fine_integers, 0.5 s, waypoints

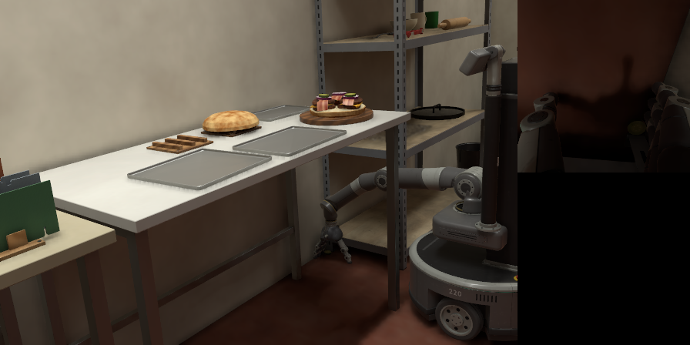R 782 -41 26, -2 0 -100, 100 6 -2, 152, tips 0 -93 176, 30 91 178, 0 91 178, -30 91 178. Base. Camera -726 2083 1252, 66 -70 -28, -74 -66 -8
78181,-4146,2550,-21492,-22735,180,15230,0,-9274,17576,3034,9110,17764,0,9076,17781,-3034,9054,17782,0,0,0

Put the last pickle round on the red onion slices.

78185,-5757,2518,-21501,-22730,177,15230,0,-9258,17554,3034,9072,17779,0,9066,17789,-3034,9075,17777,0,0,4
